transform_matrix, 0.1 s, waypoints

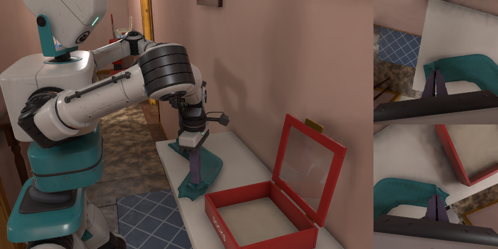R 403 -145 47, 0 0 -100, -56 -83 0, 3. L 440 162 48, 0 0 -100, 39 -92 0, 5. Base. Camera 206 -922 566, 20 90 -39, 97 -23 -4
right matrix: 0.827 -0.562 0.005 0.403 -0.562 -0.827 -0.001 -0.145 0.004 -0.002 -1.000 0.047; gripper: 0.003
left matrix: 0.922 0.387 0.003 0.440 0.387 -0.922 -0.001 0.162 0.002 0.002 -1.000 0.048; gripper: 0.005
base: 0.000 0.000 0.000

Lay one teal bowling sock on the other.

right matrix: 0.827 -0.562 0.003 0.388 -0.562 -0.827 0.001 -0.144 0.002 -0.002 -1.000 0.029; gripper: 0.006
left matrix: 0.924 0.382 -0.005 0.426 0.382 -0.924 -0.002 0.165 -0.005 0.000 -1.000 0.031; gripper: 0.006
